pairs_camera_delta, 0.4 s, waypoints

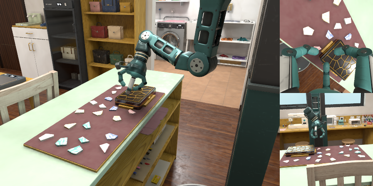R -54 -14 991, -35 78 52, 10 -52 85, 45, tips 0 -31 137, 27 15 136, -27 15 136. Base. Camera 506, 0 -92 -40

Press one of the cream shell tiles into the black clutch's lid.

position x=-33 y=+13 z=-54 rotation rx=+0.2 ry=-8.2 rz=-4.7 grip=+1 thumb thumb_x=+0 thumb_y=+0 thumb_z=+0 index index_x=+0 index_y=+0 index_z=+0 middle middle_x=+0 middle_y=+0 middle_z=+0 | base forward=+0 left=+0 turn_left=+0.0
